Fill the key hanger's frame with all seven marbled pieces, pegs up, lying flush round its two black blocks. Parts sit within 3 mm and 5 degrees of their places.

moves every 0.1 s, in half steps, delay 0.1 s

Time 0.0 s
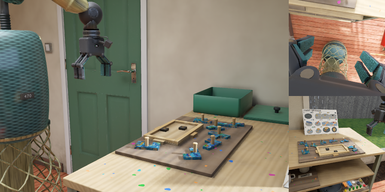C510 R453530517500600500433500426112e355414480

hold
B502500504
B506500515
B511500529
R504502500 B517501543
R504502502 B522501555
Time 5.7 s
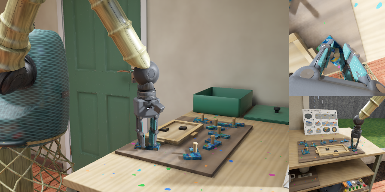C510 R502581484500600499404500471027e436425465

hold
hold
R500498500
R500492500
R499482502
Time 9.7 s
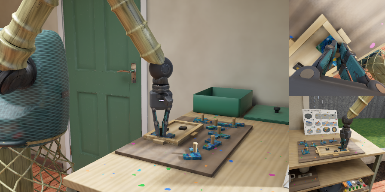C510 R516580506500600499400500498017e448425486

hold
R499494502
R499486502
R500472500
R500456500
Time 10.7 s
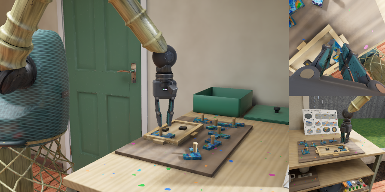C510 R520569500500600500400500496031e441422481

R571500396500492500529e518544431
R570500398498494499500e520546436
R564500405498494499500
R549502426
R530504457
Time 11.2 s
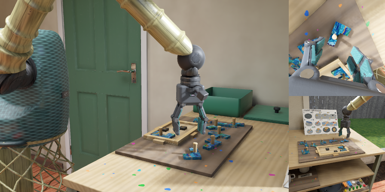C510 R538569473499600500401499490072e446434463

R515504483498498499500
R506500496
hold
hold
R499502502501500498460
R499508502501500498460
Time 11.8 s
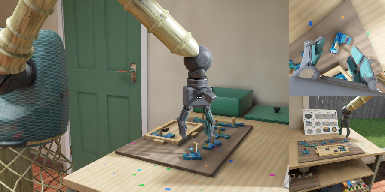C510 R541570469499600500401499489072e448437460

R499522502500500500460
R500536500500500500471
R500542500e517520493
R500540500e516520494
R500528500e512512499
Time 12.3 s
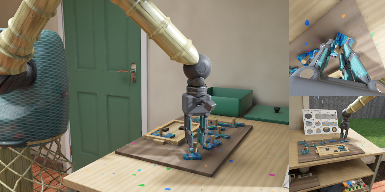C510 R541577469500600500401500489027e451440460

R499514502e507506499
R499504502
R499502502500500500473
hold
hold
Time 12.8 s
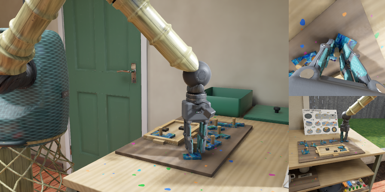C510 R541581469500600500401500489027e453442459

R500498500
hold
R500492500
R500482500
R499460502
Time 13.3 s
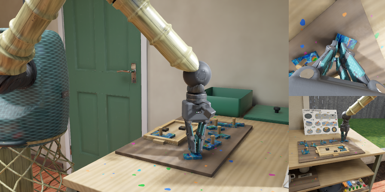C510 R541581469500600500401500489008e453442459

R498442508500498500500
R497440530500486500500e473474505
R495452556500472500500e480480508
R493474588498454499500e497486516
R492490616500440500500e509494522
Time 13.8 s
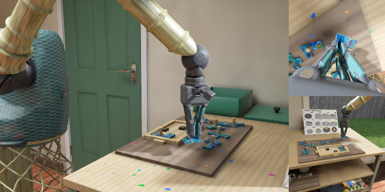C510 R540568475500600500402500478008e447436461

R490498629499436502500e518500527
R490500631499434502500e521506526
R490500629502432501500e525508526
R490500624502436501500e527510527
R492500603502448501500e524510523
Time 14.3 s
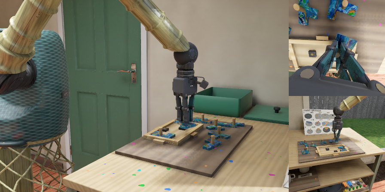C510 R538567509500600499432499426008e452435469

R494500575502462501500e519510516
R498504541503478499500
R499508515
R499506502
hold
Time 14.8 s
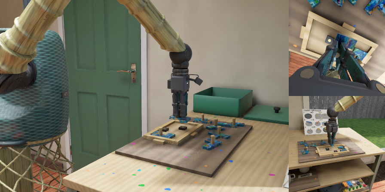C510 R537567526500600500458500409008e456437473

hold
R500506500500508500500
R501516498500514500500
R500526500500510500500
R499532502
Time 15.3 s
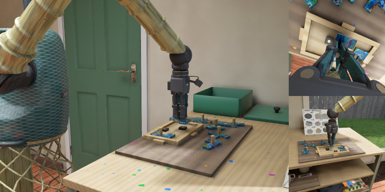C510 R537569526500600500453500412008e457437475

R500530500
R500524500
R500518500e509512495
R500512500e505510494
R500510500e504506497
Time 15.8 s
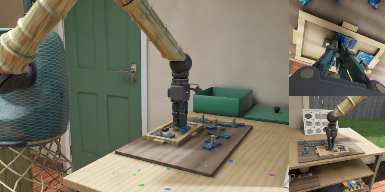C510 R537577526500600500452500412008e460440476

R500508500e504504500
R502506501e504502502
R502506501e504502502
R500506500e502502501
Re502502501
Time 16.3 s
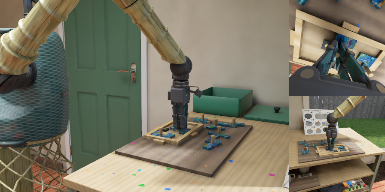C510 R537579526500600500452500412008e462442476

R499502502
hold
hold
R500502500500500500510
R500502500500500500509
hold
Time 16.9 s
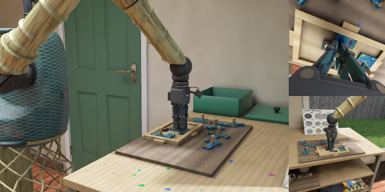C510 R537579526500600500452500412011e462442476

hold
R499494502
R499486502
R500472500
R500454500
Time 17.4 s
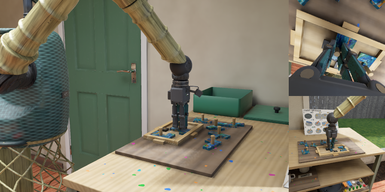C510 R537578526500600500452500412017e461441476

R507452504500494500500
R521466508500484500500
R549484517500464500540
R585494530500440500540e552564490
R608500539499422502540e571586497
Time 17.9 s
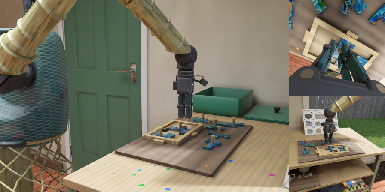C510 R545569529500600500471500404025e460441474

R618502544500412500537e576594513
R614502545501414498500e571590523
R601500540499424497500e562580533
R574502527499444497500e544560528
R541506516501470498500
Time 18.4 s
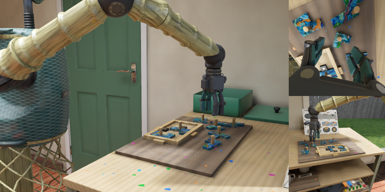C510 R574569539499600500543500410072e479465478

R515504505501488498500
R504500502
hold
hold
hold
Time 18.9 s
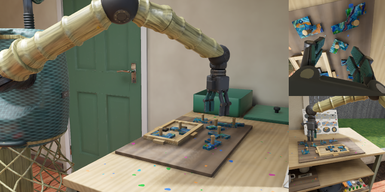C510 R577570541500600500552500414072e482470481

R500504500498500499460
R500510500498500499460
R499524502500500500460
R499536502500500500480
R500542500
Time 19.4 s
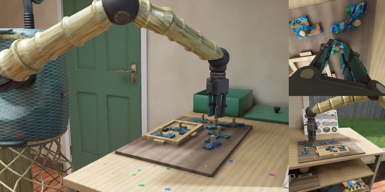C510 R577573541500600500552500414027e483470481

R501540503
R499528502
R500514500
hold
R500502500501500498473
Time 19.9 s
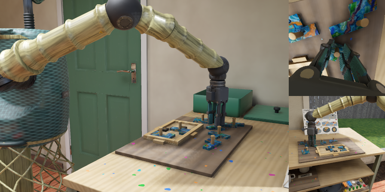C510 R577581541500600499552499414027e485474482

hold
hold
hold
hold
R500492500e500502496
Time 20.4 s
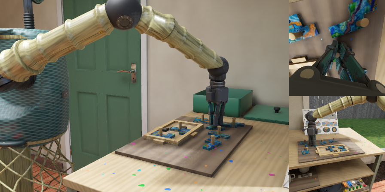C510 R577581541501600500552499414008e485474482

R500482500e498498495
R497462501e493484496
R493444501e487472496
R475440501499492502500
R449452500499482502500
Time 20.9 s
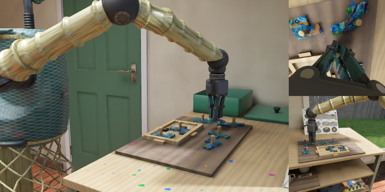C510 R576572541501600500552499415008e483471481

R417470497500472500500
R388488497500462500500e452456439
R375496497499458502500e450464433
R374500499501456503500e450470438
R380500499501458503500e453474446
